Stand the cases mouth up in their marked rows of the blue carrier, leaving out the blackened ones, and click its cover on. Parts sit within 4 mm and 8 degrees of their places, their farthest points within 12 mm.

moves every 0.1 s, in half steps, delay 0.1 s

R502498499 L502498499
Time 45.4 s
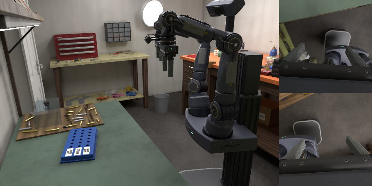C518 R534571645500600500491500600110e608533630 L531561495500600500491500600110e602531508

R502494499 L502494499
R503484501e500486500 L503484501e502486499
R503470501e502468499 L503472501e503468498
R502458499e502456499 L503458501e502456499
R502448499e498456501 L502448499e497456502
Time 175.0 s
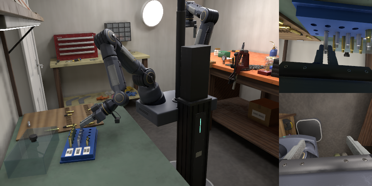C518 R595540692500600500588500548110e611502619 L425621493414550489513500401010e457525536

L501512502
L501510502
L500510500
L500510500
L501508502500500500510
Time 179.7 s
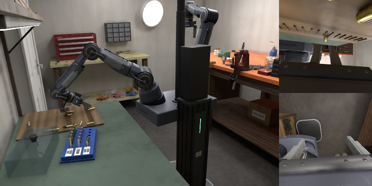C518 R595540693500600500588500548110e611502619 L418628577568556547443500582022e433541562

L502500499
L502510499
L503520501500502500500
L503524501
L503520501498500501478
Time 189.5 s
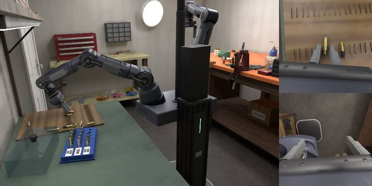C518 R595540693500600500588500548110e611502619 L386634568550586510519500402018e428551562

hold
hold
L503494498499500503500
L506486494499496506500
L510474486498492508500
L519460468494480521500
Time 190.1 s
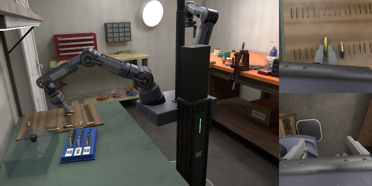C518 R595540693500600500588500548110e611502619 L386633568548587510520500402010e429549562

L529450449490468531500
L541450429485458542500
L549456414478450546500
L555464406472446548500
L558468399465446548500
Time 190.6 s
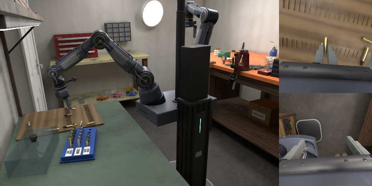C518 R595540693500600500588500548110e611502619 L394622553517598509549500413010e449522557

L560474395460446541500
L560476395457446536500
L557480402457450529500
L554484408458456523500
L555488413457458519500
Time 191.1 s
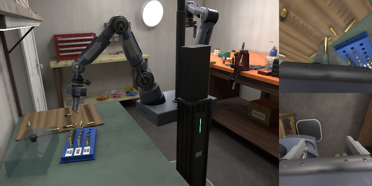C518 R595540693500600500588500548110e611502619 L409615526483595472585500448010e474507559

L556490412455456516500
L560492409454454514500
L564500404449452510500
L565510403447450507500
L558526418452456503500
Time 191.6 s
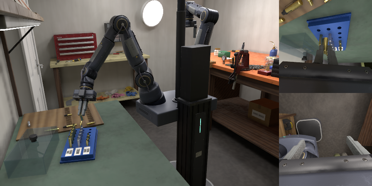C518 R595540693500600500588500548110e611502619 L425614502491573432599499486010e472507559

L545538438461466500500
L529540461477478498500
L515532483490490499500
L507518496
hold
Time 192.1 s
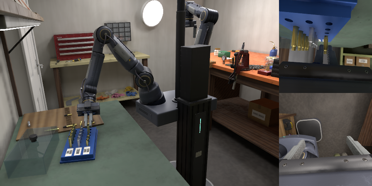C518 R595540693500600500588500548110e611502619 L435622488511551415599500513010e450521560

L502500499500500500500
hold
hold
L500500500
L500504500
L500508500
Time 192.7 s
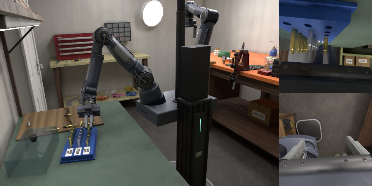C518 R595540693500600500588500548110e611502619 L435624488511550414599500513010e449522560

L500510500
L501510502
L503510501
L502512499
L502512499
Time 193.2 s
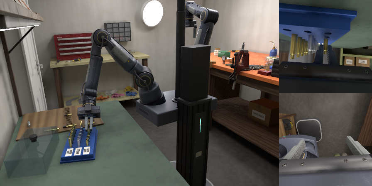C518 R595540693500600500588500548110e611502619 L435627488511550414599500513010e447524560

L502510499
L500508500500500500510
L503504501500500500509
L501502502
hold
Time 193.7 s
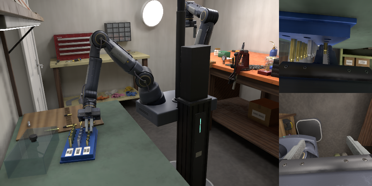C518 R595540693500600500588500548110e611502619 L435629488512550414599500513010e445526560

hold
L502498499
hold
hold
hold
L498492516503500501500
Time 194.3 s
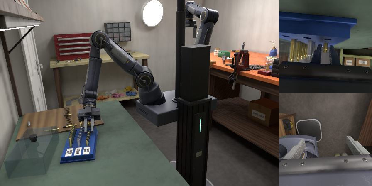C518 R595540693500600500588500548110e611502619 L435629488511550414599500513019e445526560

L495484535508498502505
L483476564521498503500
L471474589535498505500
L455482609550498507500
L442494618562498509500
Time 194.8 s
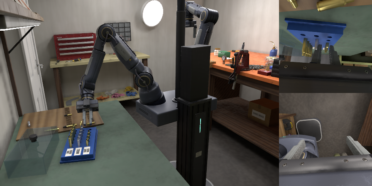C518 R595540693500600500588500548110e611502619 L430624503511566425599500514023e454517561

L433510612564498510500
L438524594557498510500
L453528563541498507500
L473524535524498503500
L488516515511500502500
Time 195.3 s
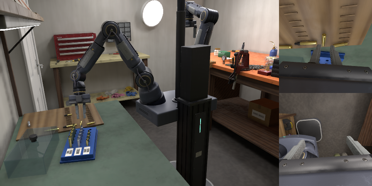C518 R595540693500600500588500548110e611502619 L416628527506593463599500516024e461513559

hold
hold
hold
L502512499
L502524499
L502526499
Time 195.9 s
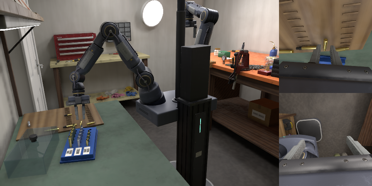C518 R595540693500600500588500548110e611502619 L415631528506594466599500516024e459515559

L502522499
L502512499
L502504499
L502500499500500500476
hold
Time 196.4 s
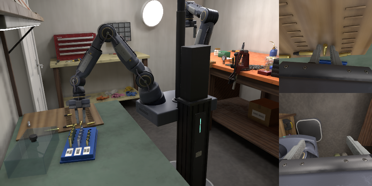C518 R595540693500600500588500548110e611502619 L415635528506594466599500516024e456517559

hold
hold
hold
hold
L502498499
L500488500500502500500
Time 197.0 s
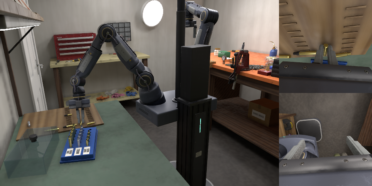C518 R595540693500600500588500548110e611502619 L415635528506594466599500516010e456517559

L498476504501506502500
L493468514501512502500
L490468524500520500500
L487488531499526498500
L485510532500526500500
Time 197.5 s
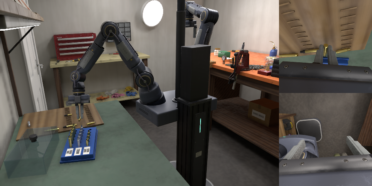C518 R595540693500600500588500548110e611502619 L413629532501594466600500505010e460514559

L490522524500520500500
L494522513500512500500
L499520506501506502500
L501514502501502502514
L502506499500500500500
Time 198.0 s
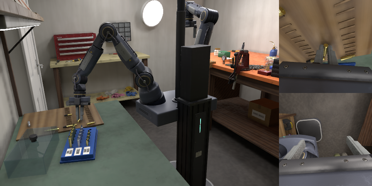C518 R595540693500600500588500548110e611502619 L411635536497594466600500491010e457515560

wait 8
L500500500
hold
hold
hold
L502490499498494501500
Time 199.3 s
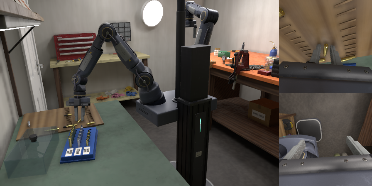C518 R595540693500600500588500548110e611502619 L411635536497594466600500492024e456516560

L503480498498486501500
L505472497496468501500
L507470496492450498500e496502501
L508474494488432496500
L510480493487420494500
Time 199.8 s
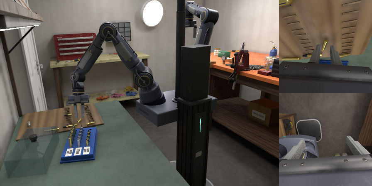C518 R595540693500600500588500548110e611502619 L411630536505593463599500514024e457515561

L511484495487416494500
L511482495487414492500
L511484495489414488500
L510486493491414487500
L508488494494414487500
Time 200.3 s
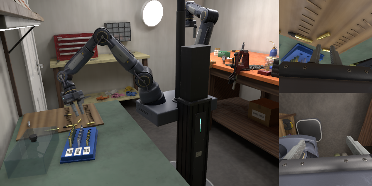C518 R595540693500600500588500548110e611502619 L413626535536587467567500574024e448523562

L508490494496414486500
L507494496497416485500
L505496497500414486500
L502498499503412486500
L499500498506414487500
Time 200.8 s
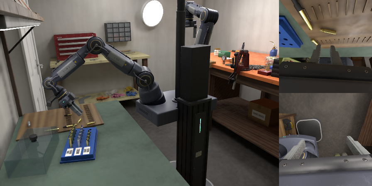C518 R595540693500600500588500548110e611502619 L415624533561579509485500599024e438534556

L496502498508414487500
L494504499509414489500
L493506500511414491500
L491508501514414493500
L488512501514422496500
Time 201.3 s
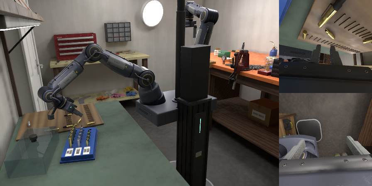C518 R595540692500600500588500548110e611502619 L413625533542570558419501558024e437542544

L488514501511434498500
L493514500506454498500
L496512501504472499500
L498508501
hold
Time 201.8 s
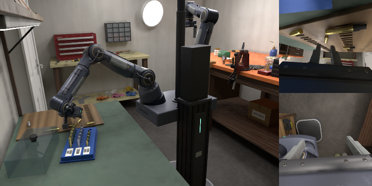C518 R595540692500600500588500548110e611502619 L411628533509563577401500511024e440542537

L503498501500500500500
hold
L503500501
L501510502
L501522502
L503526501
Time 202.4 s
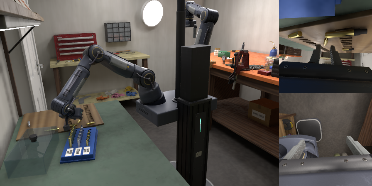C518 R595540692500600500588500548110e611502619 L410631533507563578400500508024e440543537

L502522499498500501476
L502512499
hold
hold
hold
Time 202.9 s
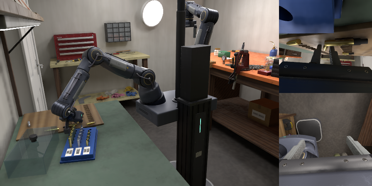C518 R595540692500600500588500548110e611502619 L410634533507563577400500509013e439546536

hold
hold
L503490498494498502500
L506476491484498501500
L513460479467496501500
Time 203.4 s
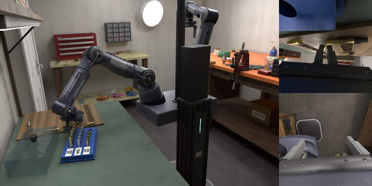C518 R595540692500600500588500548110e611502619 L411633532506566575400500508010e439545537

L523452466449494503500
L533454449428490505500
L542458433415488502500
L550466423410488498500
L553472417408488496500
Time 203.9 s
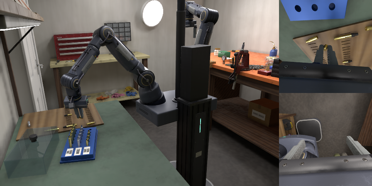C518 R595540693500600500588500548110e611502619 L418622520500596526400500499010e453521552

L549480422417490495500
L544488432429490495500e542474520
L540498437432490495500e512490521
L538512441433492494500
L531522453443494495500
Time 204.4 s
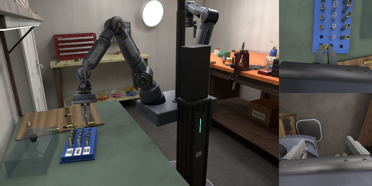C518 R595540692500600500588500548110e611502619 L431620501504591458401500489010e467509562

L518522469462496497500
L509518484479498497500
L506510494
hold
hold
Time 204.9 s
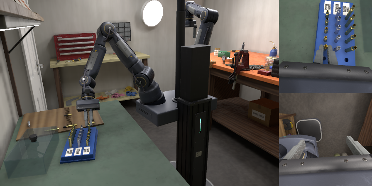C518 R595540693500600500588500548110e611502619 L434624495508578438401500487010e454516572

hold
L502500499
L502502499
L503506498
L502508499
L502510499
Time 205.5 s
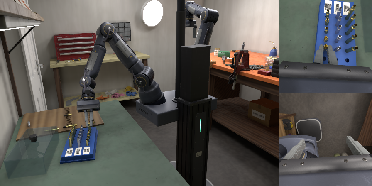C518 R595540693500600500588500548110e611502619 L434625495508578438401500487010e453517572

L500510500
L502510499
L502510499
L500512500
L500512500
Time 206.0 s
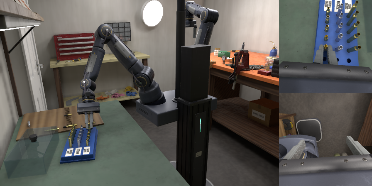C518 R595540693500600500588500548110e611502619 L434628495508578438401500487010e450519573

L502508499499500498510
L503504501500500500509
hold
hold
hold
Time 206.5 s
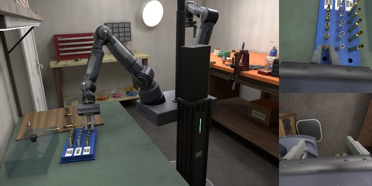C518 R595540693500600500588500548110e611502619 L434630495508578438401500487019e448521574

hold
hold
hold
hold
L500492507500506500500
L497484517500516500500
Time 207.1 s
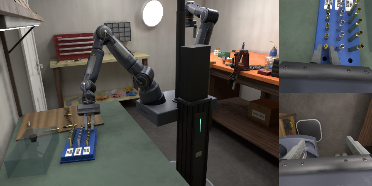C518 R595540693500600500588500548110e611502619 L434630495508578438401500487019e448521574

L493478533504534499500
L492478549507552500503
L492480560509566499500
L491486569511574498500
L491492573511576495500e522494555
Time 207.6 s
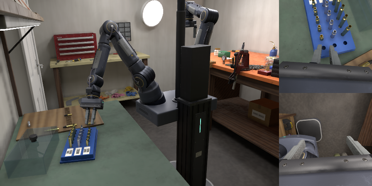C518 R595540693500600500588500548110e611502619 L432625505486581443403500524022e458514580

L493498572508576494500e509504549
L496508565508570494500e496510529
L497516553507560496500e488510511
L499520534504540495500
L500518522502524499500
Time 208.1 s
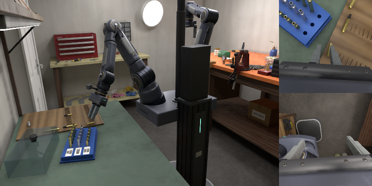C518 R595540693500600500588500548110e611502619 L431626523460586468437500578022e460514590

L499510510502512499500
hold
L501498497500500500500
hold
hold
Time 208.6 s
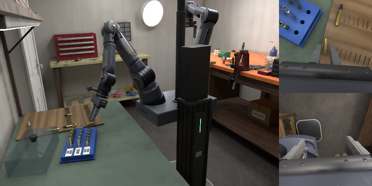C518 R595540693500600500588500548110e611502619 L430629526458587474447500585022e458516589

L500512500
L500524500
L500526500
L500522500500500500478
L501512502
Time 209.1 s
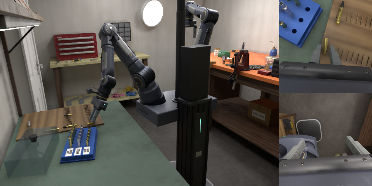C518 R595540693500600500588500548110e611502619 L430632526458587473447500585022e452520589

hold
hold
hold
L502490499503504498500
L502480499504512492500
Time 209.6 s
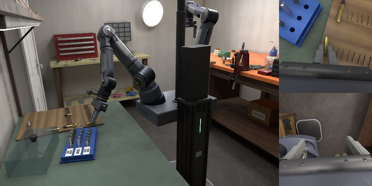C518 R595540693500600500588500548110e611502619 L430634526458587473447500585010e450522590

L502474499507524486500e552452458
L503474498510532479500e528476481
L505472497510542472500e499502506
L511474498509556460500e472522519
L516476492509568448500e456534517
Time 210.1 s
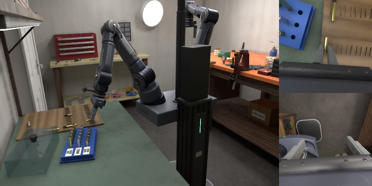C518 R595540693500600500588500548110e611502619 L430628526467594489468500595010e458515584

L520478484503572443500
L519478478495574443500
L517478472488576446500
L515480466480576448500
L512480461472576451500e458576574
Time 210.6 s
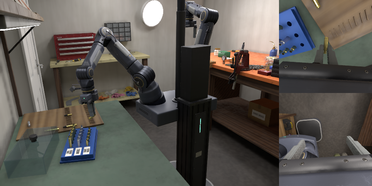C518 R595540693500600500588500548110e611502619 L434622522512599495534501594010e446525590

L507482457466576456500e455606602
L503486455459576460500e468620610
L500492454454576468500e495598600
L497498456452576475500e513582588
L495506460452572482500e521560570
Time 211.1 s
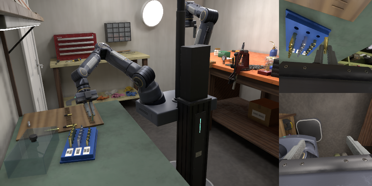C518 R595540693500600500588500548110e611502619 L435618510529579447587500549010e439550613

L492516467454564490500
L493522478463550496500
L497522488476532499500
L498520494487518502500
L499512498496508501500
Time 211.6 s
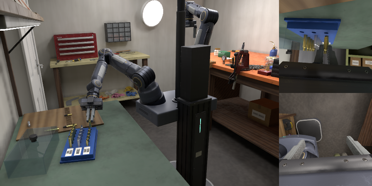C518 R595540693500600500588500548110e611502619 L434622503502553415600500501010e441558623

L502504499
hold
hold
hold
L503502498
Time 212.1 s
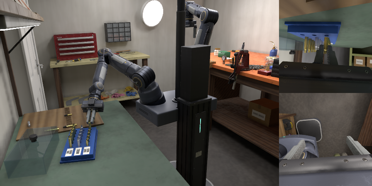C518 R595540693500600500588500548110e611502619 L433624503497550413600500496010e441558622

L503504498
L503504498
L502504499
L502506499
L502508499
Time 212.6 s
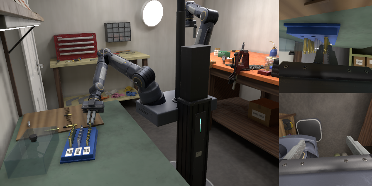C518 R595540693500600500588500548110e611502619 L434625503497550413600500496010e440558622

L502512499
L502500499
hold
hold
hold
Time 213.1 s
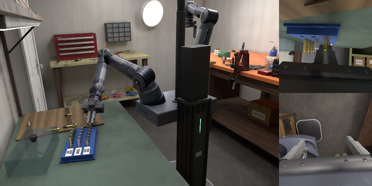C518 R595540693500600500588500548110e611502619 L434625503497550413600500496010e440559622

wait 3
L500496500
hold
L501500497
L501506497
L502510499
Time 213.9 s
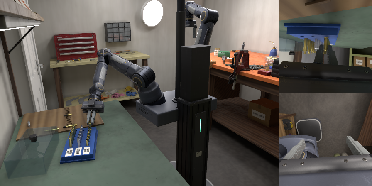C518 R595540693500600500588500548110e611502619 L434625503497550413600500496010e440558622

L503512501
L502512499
L502512499
L502512499
L502510499500500500510
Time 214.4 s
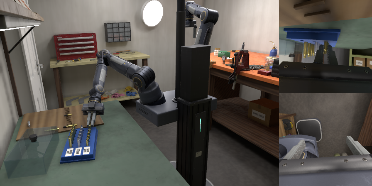C518 R595540693500600500588500548110e611502619 L433628503497550413600500496010e439561621

L502504499500500500509
hold
hold
hold
hold
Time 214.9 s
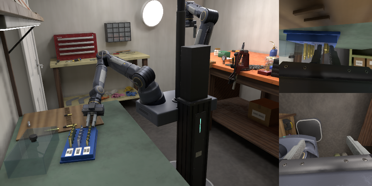C518 R595540693500600500588500548110e611502619 L433629503497550413600500496019e439562621

hold
hold
L497494507503498501500
L488486518506496501540
L469476526510494501540
